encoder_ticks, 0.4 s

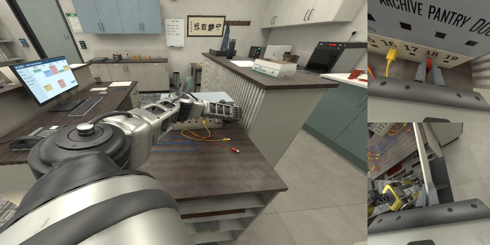R joints 132 65 -123 81 -41 88 -35, 450 -325 330, 4 58 -81, 77 -54 -34, 4. L joints 76 38 -97 53 42 -67 94, 630 463 67, 35 62 -70, 87 -49 -1, 14. Torso joints 461. Base. Head 55 35. Camera 89 70 502, 47 67 -57, 82 -57 0
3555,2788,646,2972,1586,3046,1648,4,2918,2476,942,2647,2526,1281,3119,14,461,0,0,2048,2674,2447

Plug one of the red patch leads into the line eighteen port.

3553,2783,646,2967,1591,3050,1649,0,2914,2473,943,2625,2521,1301,3111,0,461,0,0,2048,2674,2447
